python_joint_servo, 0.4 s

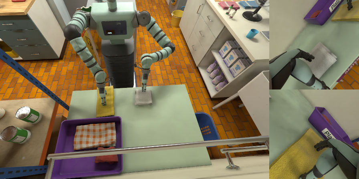R joints 117 26 -142 88 63 -32 130, 594 -105 860, 2 0 -100, 100 -3 2, 81, tips 13 -6 103, 18 89 104, 3 89 105. L joints 48 50 -37 111 72 -101 81, 524 195 911, -5 1 -100, -100 7 5, 81, tips 13 10 104, 18 -87 105, 3 -89 105. Torso joints 241. Base. Camera 1023 79 1716, -50 5 -86, 8 100 1
right.servo_j([2.050, 0.452, -2.483, 1.540, 1.108, -0.559, 2.275])
right.gripper.move(0.081)
right.move_thumb(0.013, -0.006, 0.103)
right.move_index(0.018, 0.089, 0.104)
right.move_middle(0.003, 0.089, 0.105)
left.servo_j([0.840, 0.881, -0.643, 1.943, 1.253, -1.758, 1.413])
left.gripper.move(0.081)
left.move_thumb(0.013, 0.010, 0.104)
left.move_index(0.018, -0.087, 0.105)
left.move_middle(0.003, -0.089, 0.105)
torso.move(0.241)
base.move(0.000, 0.000, 0.000)

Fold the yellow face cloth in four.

right.servo_j([2.045, 0.545, -2.400, 1.631, 1.058, -0.661, 2.282])
right.gripper.move(0.080)
right.move_thumb(0.013, -0.007, 0.104)
right.move_index(0.018, 0.087, 0.105)
right.move_middle(0.003, 0.088, 0.106)
left.servo_j([0.839, 0.881, -0.643, 1.942, 1.252, -1.758, 1.412])
left.move_middle(0.003, -0.088, 0.105)
